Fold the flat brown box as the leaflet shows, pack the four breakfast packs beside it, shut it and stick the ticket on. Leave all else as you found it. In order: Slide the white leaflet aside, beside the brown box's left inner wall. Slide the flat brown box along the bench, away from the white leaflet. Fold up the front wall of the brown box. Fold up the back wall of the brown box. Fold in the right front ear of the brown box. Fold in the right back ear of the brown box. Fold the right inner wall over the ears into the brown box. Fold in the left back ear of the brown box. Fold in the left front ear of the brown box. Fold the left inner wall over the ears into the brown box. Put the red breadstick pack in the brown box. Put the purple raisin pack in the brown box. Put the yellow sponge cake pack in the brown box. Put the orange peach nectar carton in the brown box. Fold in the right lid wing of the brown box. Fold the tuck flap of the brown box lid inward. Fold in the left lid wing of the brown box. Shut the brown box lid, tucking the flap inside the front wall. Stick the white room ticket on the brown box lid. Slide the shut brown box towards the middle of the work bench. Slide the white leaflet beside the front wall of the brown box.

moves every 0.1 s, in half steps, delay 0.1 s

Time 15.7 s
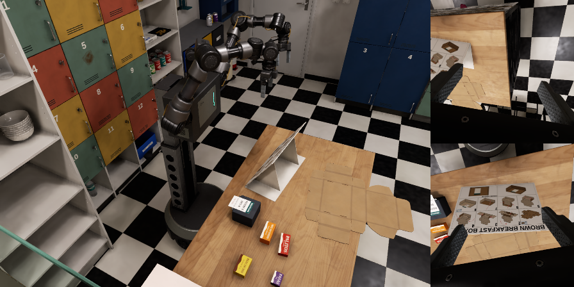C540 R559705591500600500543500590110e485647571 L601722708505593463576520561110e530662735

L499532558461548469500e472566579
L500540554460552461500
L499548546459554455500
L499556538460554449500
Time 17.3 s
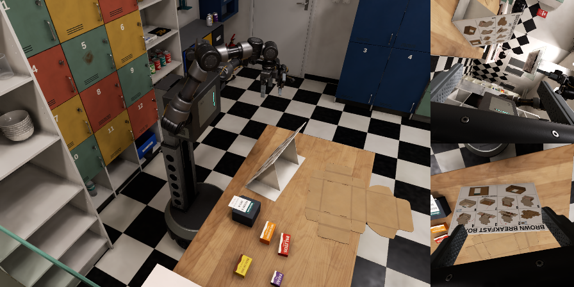C540 R559705591500600500543500590110e485647571 L604766702482508402503400492110e542730758

L499518427466530430500e558530453
L500510432466528433500e558522451
L497508439469526438500e550516454
L496504445472524444500e543510459
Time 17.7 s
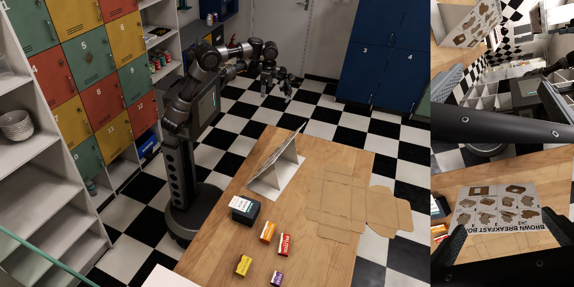C540 R559705591500600500543500590110e485646571 L605770688462499407456412519110e554737749

L496500451474522451500e539502462
L497498459477520457500e535500464
L498498468480516465500e530498467
L497498473483514472500
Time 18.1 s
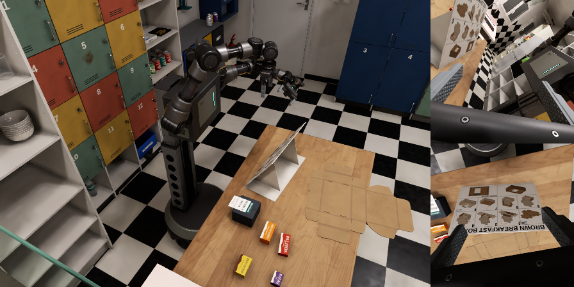C540 R559705591500600500543500590110e485646571 L604770677447499415433439543110e564738739

L496498479488510478500
L497498488492508485500
L499498494
hold
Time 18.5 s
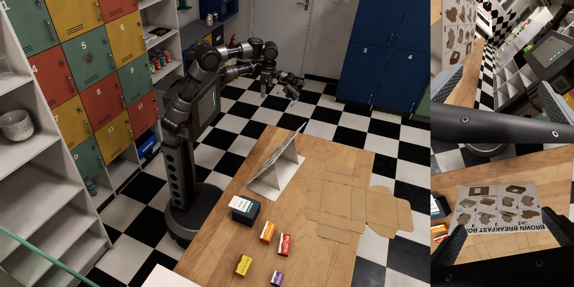C540 R559705591500600500543500590110e485646571 L604769674442500419429450550110e566738736

hold
L510520463500500500490
L521540426500500500480
L528552403
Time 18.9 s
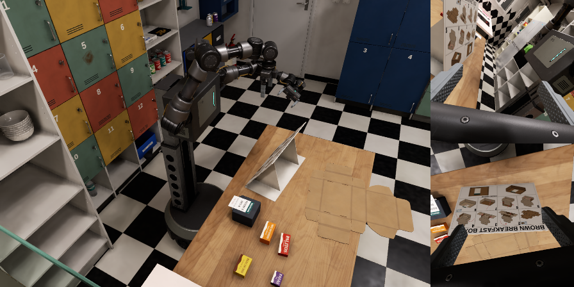C540 R558705591500600500543500590110e485646571 L606773668442500419429450550106e570741731

L530552403500500500475
L527552405
L525552406500498500490
L521550406
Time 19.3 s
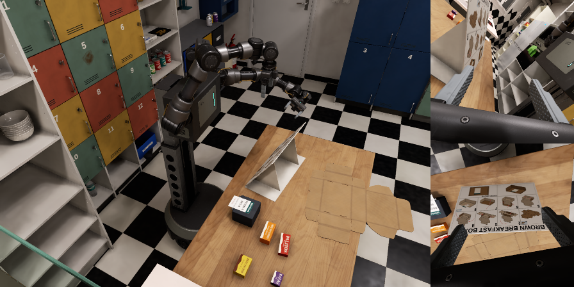C540 R559705591500600500544500590110e485646571 L611783651442500419430450551074e576748719

L516548403502498500490
L502544400
L490538400500500500495
L483528419
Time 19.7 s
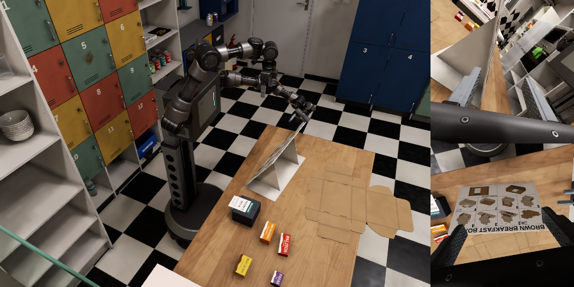C540 R559705591500600500543500590110e485646571 L614792630442500418430450550056e580757702

L483516442
L487506470
hold
hold
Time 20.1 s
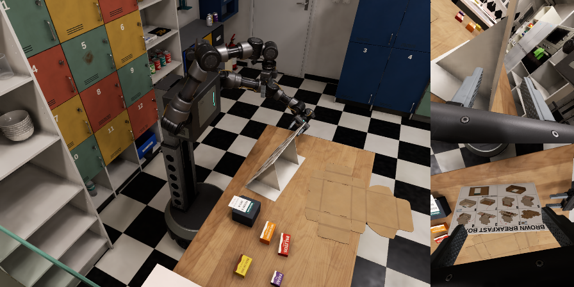C540 R559705591500600500543500590110e485646571 L611796620442500418430450550056e581760696

hold
L500500500
L491500487500500500488
L478500465
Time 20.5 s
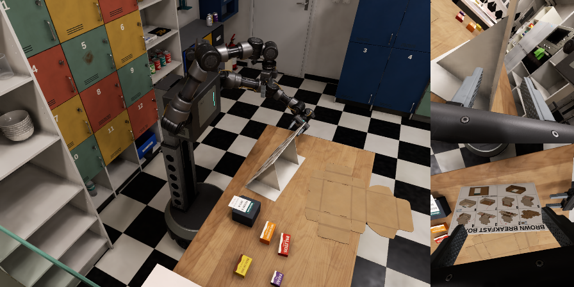C540 R559705591500600500543500590110e485646571 L611796619442500418429450550056e581760696

L464500449500500500477
L458498443
L464498449500500500489
L472498460
